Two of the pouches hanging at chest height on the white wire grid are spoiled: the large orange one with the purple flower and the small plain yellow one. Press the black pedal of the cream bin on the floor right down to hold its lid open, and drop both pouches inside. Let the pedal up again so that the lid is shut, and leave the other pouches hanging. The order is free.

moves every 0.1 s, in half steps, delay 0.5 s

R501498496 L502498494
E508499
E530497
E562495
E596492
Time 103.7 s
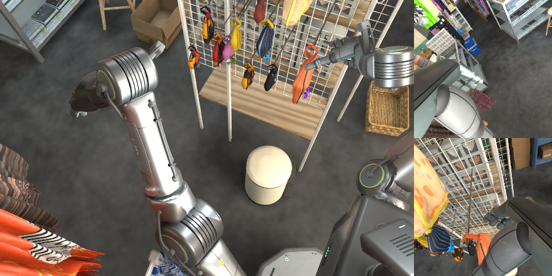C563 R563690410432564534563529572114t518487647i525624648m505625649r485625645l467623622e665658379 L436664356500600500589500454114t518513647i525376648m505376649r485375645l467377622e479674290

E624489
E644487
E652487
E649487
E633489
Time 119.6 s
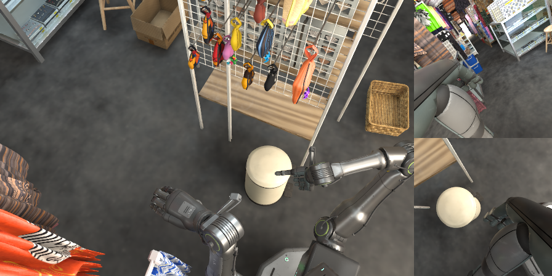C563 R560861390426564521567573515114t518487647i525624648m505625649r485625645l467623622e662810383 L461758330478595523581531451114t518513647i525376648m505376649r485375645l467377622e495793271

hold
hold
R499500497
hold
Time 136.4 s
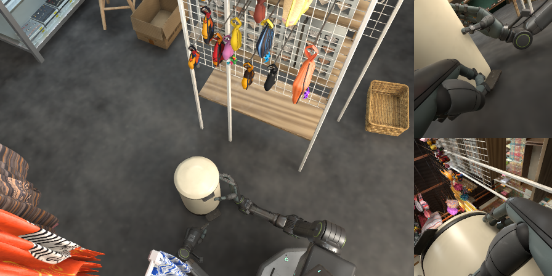C563 R482983419412454493525440576114t518489646i525622649m505625650r485625645l467623622e584993365 L454999361517596522472526408000t539406613i533374648m506452576r489455571l474455566e492973267

R531474511503496502500t499514501i500494499m500488500r500490500l500493504
R544458525501488506500t499513500m500488500r500490500l500493503
R546434538497478508500t499510500i500495499m500489500r500490500l500493503
R546414550492466512500t500510499i500492499m500490500r500489500l500493503
R537402556488460511500t500510500i500490500m500490500r500489500l501492502
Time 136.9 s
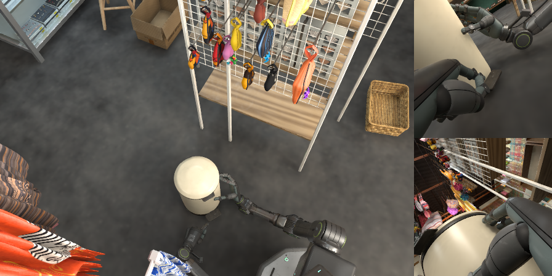C563 R482983419412454493525440576113t518490647i525617651m505624649r485623645l467622623e584993365 L454999361517596522472526408000t539407613i533374648m506452576r489455570l474455565e492973267

R530398556482456512500t500504500i500490500m500490500r500489500l501491501
R524396554479458510500t500503500i500490500m500494500r500495500l500490500
R519394551476458510500t500503500i500495500m500495500r500495500l499496500
R513388549473460511500i500496500m500496500r500496500l500497500
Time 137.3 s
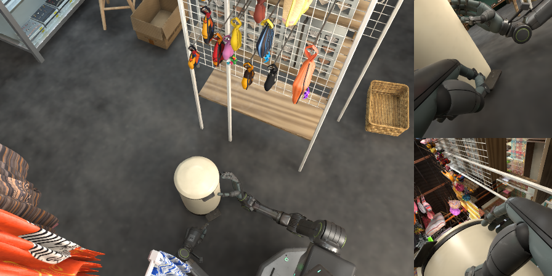C563 R487978422413452488522440577084t518507648i525610650m505609649r485610645l467612628e591993368 L454999361517596522472526408000t539407613i533374648m506452576r489455570l474455565e492973267

R509380547471462514500m500499500 L498498499
R503372545473470515500t501515498i500491499m500496499l500498500 L494504501501504498500
R499366540473476518500t500501500i500499500m500499500 L491512503502506497500
R495362535479486520500i500502500 L490524508502508497500
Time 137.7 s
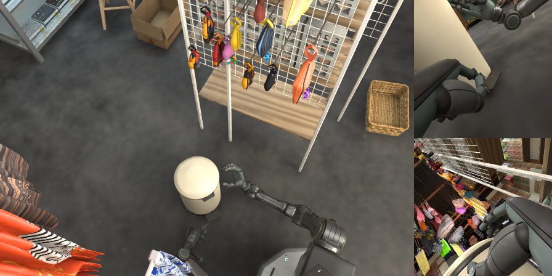C563 R493960431422445471504449586062t518516648i525595649m505597649r485597645l467598630e599989381 L454999361517596522472526408000t539407613i533374648m506452576r489455570l474455565e492973267

R492360530483496522500t499493501 L492534512502508497500
R488358525487508523500 L502538518503508499500
R484356520489516524500 L509538523504508501500
R481356518490524525500 L518534527
